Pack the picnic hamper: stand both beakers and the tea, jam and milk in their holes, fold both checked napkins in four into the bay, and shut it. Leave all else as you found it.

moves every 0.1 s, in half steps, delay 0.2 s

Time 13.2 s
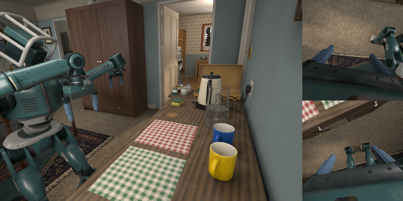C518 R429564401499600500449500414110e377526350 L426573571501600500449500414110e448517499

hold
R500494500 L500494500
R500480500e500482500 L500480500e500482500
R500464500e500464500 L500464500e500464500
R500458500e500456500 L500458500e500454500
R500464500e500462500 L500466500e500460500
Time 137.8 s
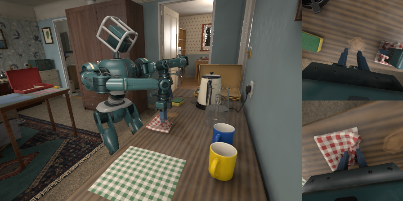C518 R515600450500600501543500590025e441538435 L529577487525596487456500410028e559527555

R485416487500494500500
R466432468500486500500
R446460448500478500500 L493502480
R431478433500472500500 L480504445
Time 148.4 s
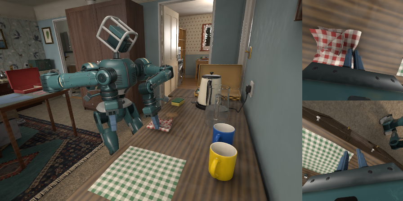C518 R460579396500600499467501594025e389532423 L506599433525596488457500410013e524539508

L500494500
hold
hold
L500500500500500500486
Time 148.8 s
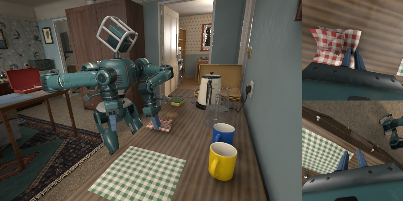C518 R460579396500600499467501594025e389532423 L506599433525596488457500410014e525538508

hold
L500498500
hold
hold
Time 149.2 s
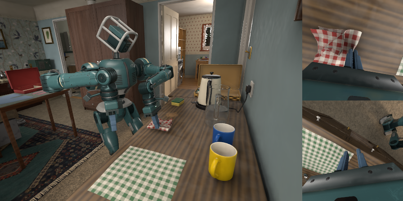C518 R460579396500600499467501594025e389532423 L506599434525596488457500410002e525538508

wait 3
L500488500
L500472502
L505450510
L509436517
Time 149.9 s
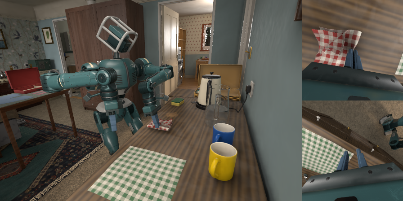C518 R460579396500600499467500594025e389532423 L506596434525596488457500410002e525537508

L512426523
L512424525e519454521
L512422527e517452521
L514420529e518456523
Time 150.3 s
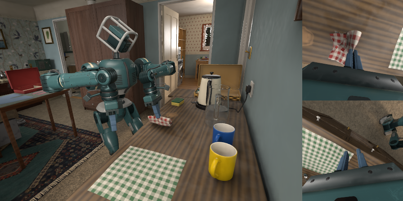C518 R460579396500600500467500594025e389532423 L508581438525596487457499410002e529529512

L514418531e518458525
L516418533e518458529
L519414537e516456529
L518418535
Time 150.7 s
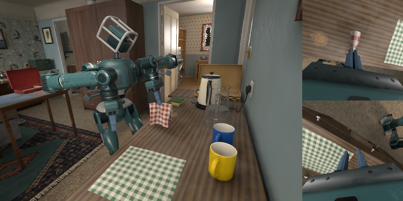C518 R460579396500600500467500594025e389532423 L511564444525596487457499410002e533520517

L512446523
hold
hold
hold
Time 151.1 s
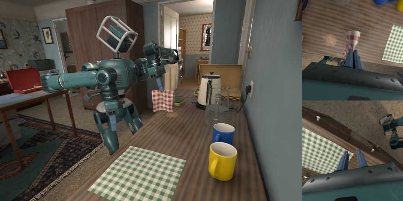C518 R460579396500600499467501594025e389532423 L514553450525596488457500410002e535515521

hold
hold
hold
hold
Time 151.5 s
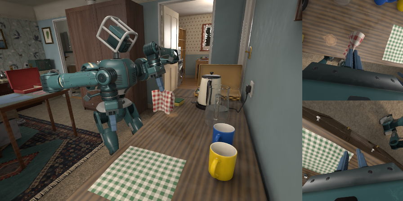C518 R460579396500600499467501594025e389532423 L514553449525596488457500410002e535515521

hold
hold
hold
hold
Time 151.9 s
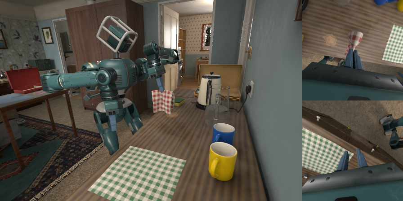C518 R460579396500600499467501594025e389532423 L514553449525596488457500410002e535515521

hold
hold
hold
hold
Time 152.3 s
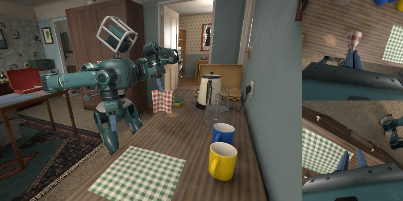C518 R460579396500600499467501594025e389532423 L514553449525596488457500410002e535515521

hold
hold
hold
hold
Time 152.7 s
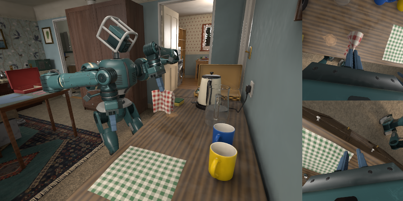C518 R460579396500600499467501594025e389532423 L514553449525596488457500410002e535515521

hold
hold
hold
hold
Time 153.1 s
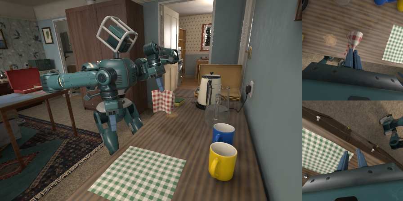C518 R460579396500600499467501594025e389532423 L514553449525596488457500410002e535515521

hold
hold
hold
hold
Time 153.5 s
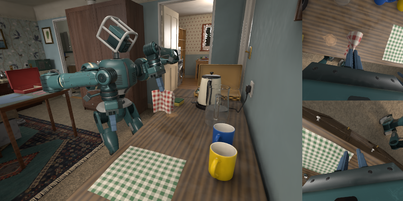C518 R460579396500600499467501594025e389532423 L514553449525596488457500410002e535515521

hold
hold
hold
hold
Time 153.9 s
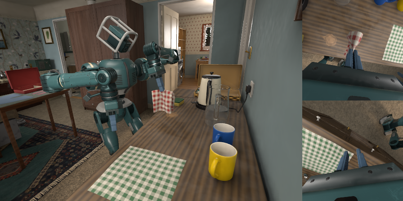C518 R460579396500600499467501594025e389532423 L514553449525596488457500410002e535515521

hold
hold
L521502543500500498500
L540506585498498496500
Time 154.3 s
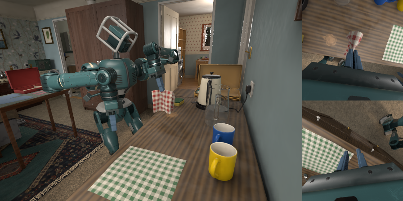C518 R460579396500600499467501594025e389532423 L514553449525596488457500410002e535515521

L554506607498498496500e575504593
L552506607498498496500e563502594
L549506605500498494500e555504598
L550506607500498494500e543494603
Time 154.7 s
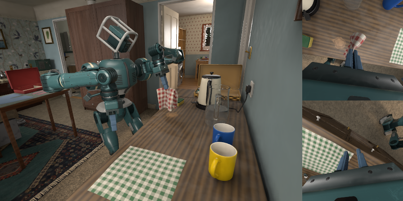C518 R460579396500600500467500594025e389532423 L523554468528595486457499410002e549515538

L552506607500498494500e536488614
L552506607498498494500e528496616
R500500500 L550506607498498494500
L550506607500498496500
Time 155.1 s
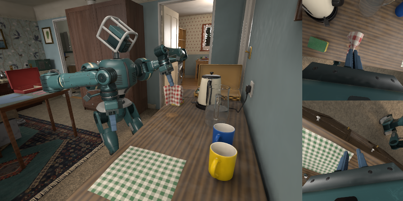C518 R460579396500600500467500594025e389532423 L534556490533593484458499409003e557515561

L552504607500498496500
L551502605
L549500605
L549500605
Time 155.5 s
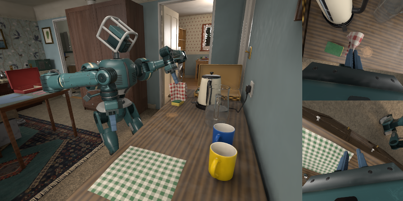C518 R460579396500600500467500594025e389532423 L544557512535592483459499409003e559521586

L549500605
L551500605
L553498603
L557496600
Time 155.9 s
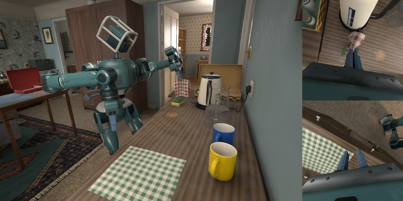C518 R460579396500600500467500594025e389532423 L555557533535592483459499409003e553532612

L565492592502498496500
L572486585504498494500
L580480579505500492500
L587476574505500490500
